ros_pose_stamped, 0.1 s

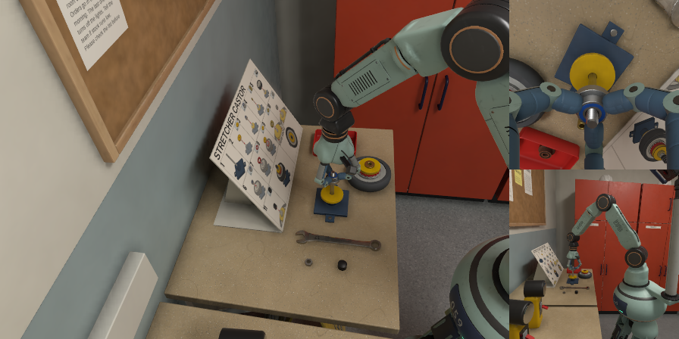R 283 -369 103, 1 -1 -100, 94 -34 1, 20, tips 0 -19 131, 15 8 131, -15 8 132. Base. Camera 499 322 886, -2 -70 -71, -98 14 -11
pose: {position: {x: 0.2830, y: -0.3688, z: 0.1034}, orientation: {x: 0.819, y: 0.574, z: -0.001, w: 0.006}}
gripper: {position: 0.0199}
thumb: {thumb_x: 0.0000, thumb_y: -0.0195, thumb_z: 0.1312}
index: {index_x: 0.0152, index_y: 0.0079, index_z: 0.1314}
middle: {middle_x: -0.0150, middle_y: 0.0085, middle_z: 0.1315}
base: {forward: 0.0000, left: 0.0000, turn_left: 0.000}

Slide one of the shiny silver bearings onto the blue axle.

pose: {position: {x: 0.2820, y: -0.3685, z: 0.0744}, orientation: {x: 0.819, y: 0.574, z: -0.001, w: 0.004}}
gripper: {position: 0.0051}
thumb: {thumb_x: 0.0000, thumb_y: -0.0125, thumb_z: 0.1281}
index: {index_x: 0.0042, index_y: 0.0030, index_z: 0.1254}
middle: {middle_x: -0.0050, middle_y: 0.0025, middle_z: 0.1260}
base: {forward: -0.0002, left: -0.0001, turn_left: 0.000}
